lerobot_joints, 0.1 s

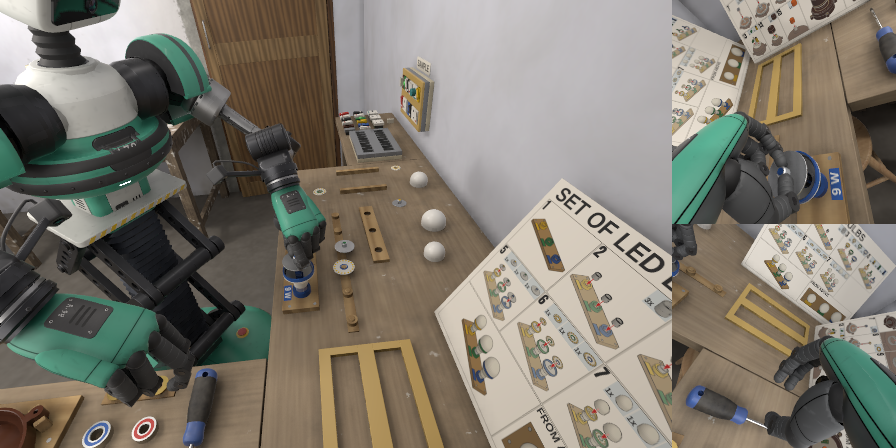R joints 32 43 -1 115 57 -92 -3, 506 -276 955, 1 0 -100, 89 45 1, 32, tips 15 23 124, 24 71 125, 6 70 125, -10 40 66, -22 39 59. L joints 50 24 -46 110 36 -83 22, 507 6 890, 0 -1 -100, -83 55 -1, 1, tips 18 -34 106, 19 -57 108, 7 -44 64, -10 -42 57, -21 -41 52. Torso joints 225. Base. Camera 797 -351 1297, -40 71 -58, 89 46 -6
{"right_j1.pos": 31.6, "right_j2.pos": 42.8, "right_j3.pos": -1.2, "right_j4.pos": 115.3, "right_j5.pos": 56.7, "right_j6.pos": -91.6, "right_j7.pos": -2.7, "right_grip.pos": 33, "right_thumb_x.pos": 14.9, "right_thumb_y.pos": 23.4, "right_thumb_z.pos": 124.2, "right_index_x.pos": 23.5, "right_index_y.pos": 70.5, "right_index_z.pos": 125.5, "right_middle_x.pos": 6.4, "right_middle_y.pos": 70.3, "right_middle_z.pos": 125.5, "right_ring_x.pos": -9.9, "right_ring_y.pos": 40.2, "right_ring_z.pos": 65.7, "right_little_x.pos": -21.6, "right_little_y.pos": 39.2, "right_little_z.pos": 59.5, "left_j1.pos": 49.9, "left_j2.pos": 24.2, "left_j3.pos": -45.6, "left_j4.pos": 110.0, "left_j5.pos": 36.5, "left_j6.pos": -82.6, "left_j7.pos": 22.0, "left_grip.pos": 2, "left_thumb_x.pos": 17.6, "left_thumb_y.pos": -34.1, "left_thumb_z.pos": 106.1, "left_index_x.pos": 18.9, "left_index_y.pos": -56.6, "left_index_z.pos": 108.2, "left_middle_x.pos": 6.6, "left_middle_y.pos": -44.5, "left_middle_z.pos": 64.5, "left_ring_x.pos": -10.1, "left_ring_y.pos": -42.2, "left_ring_z.pos": 57.4, "left_little_x.pos": -21.5, "left_little_y.pos": -41.1, "left_little_z.pos": 52.1, "t1.pos": 224.7, "forward.pos": 0.0, "left.pos": 0.0, "turn_left.pos": 0.0}

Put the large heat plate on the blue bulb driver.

{"right_j1.pos": 31.6, "right_j2.pos": 42.8, "right_j3.pos": -1.2, "right_j4.pos": 115.3, "right_j5.pos": 56.7, "right_j6.pos": -91.6, "right_j7.pos": -2.7, "right_grip.pos": 34, "right_thumb_x.pos": 15.0, "right_thumb_y.pos": 23.2, "right_thumb_z.pos": 124.2, "right_index_x.pos": 23.5, "right_index_y.pos": 70.6, "right_index_z.pos": 125.0, "right_middle_x.pos": 6.4, "right_middle_y.pos": 70.2, "right_middle_z.pos": 125.5, "right_ring_x.pos": -9.9, "right_ring_y.pos": 40.2, "right_ring_z.pos": 65.7, "right_little_x.pos": -21.4, "right_little_y.pos": 39.3, "right_little_z.pos": 59.5, "left_j1.pos": 49.6, "left_j2.pos": 24.3, "left_j3.pos": -45.7, "left_j4.pos": 110.3, "left_j5.pos": 36.0, "left_j6.pos": -82.2, "left_j7.pos": 22.0, "left_grip.pos": 0, "left_thumb_x.pos": 17.6, "left_thumb_y.pos": -35.0, "left_thumb_z.pos": 105.3, "left_index_x.pos": 19.5, "left_index_y.pos": -53.3, "left_index_z.pos": 106.3, "left_middle_x.pos": 6.6, "left_middle_y.pos": -44.5, "left_middle_z.pos": 67.5, "left_ring_x.pos": -10.2, "left_ring_y.pos": -41.5, "left_ring_z.pos": 59.5, "left_little_x.pos": -21.0, "left_little_y.pos": -40.9, "left_little_z.pos": 53.5, "t1.pos": 224.7, "forward.pos": 0.0, "left.pos": 0.0, "turn_left.pos": 0.0}
